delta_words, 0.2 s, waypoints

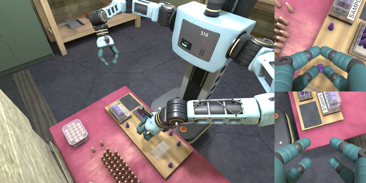R -143 506 679, 21 87 -46, -91 0 -41, 28, tips 19 -22 131, 19 22 131, -19 22 131, -19 -23 131. L 26 594 330, -45 87 21, 44 1 90, 0, tips 19 6 130, 19 -7 130, -19 -9 131, -19 12 131. Base. Camera 710, 0 73 68, 100 0 0

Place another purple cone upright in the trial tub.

R away 1t500499500i500500500m500500500r500500500 L right 2 away 53 tipaway 0 open 1t500499499i500503499m500505498r500495498 B500500500
